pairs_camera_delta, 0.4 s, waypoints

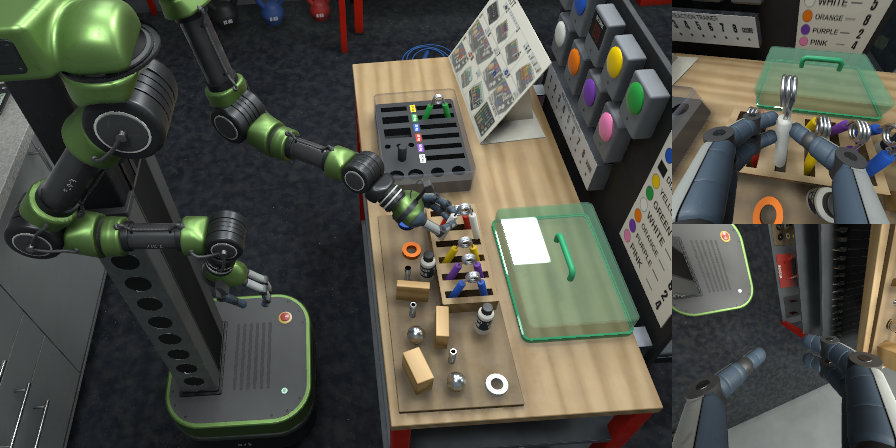R -183 168 1318, 40 58 71, 92 -25 -32, 40, tips 0 -29 145, 12 28 146, -12 28 146. L 261 -12 1375, 86 20 46, 12 80 -58, 10, tips 0 13 144, 12 -14 146, -12 -14 146. Base. Camera 2077, -6 -63 -78

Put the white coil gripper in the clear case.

R: position x=+0 y=+0 z=+0 rotation rx=-0.1 ry=+0.0 rz=+0.0 grip=+1 thumb thumb_x=+0 thumb_y=+0 thumb_z=+0 index index_x=+0 index_y=+0 index_z=+0 middle middle_x=+0 middle_y=+0 middle_z=+0 | L: position x=-3 y=-108 z=-4 rotation rx=-0.7 ry=-0.3 rz=-0.4 grip=-10 thumb thumb_x=+0 thumb_y=-19 thumb_z=-9 index index_x=+0 index_y=+16 index_z=-6 middle middle_x=+0 middle_y=+16 middle_z=-7 | base forward=+0 left=+0 turn_left=+0.0
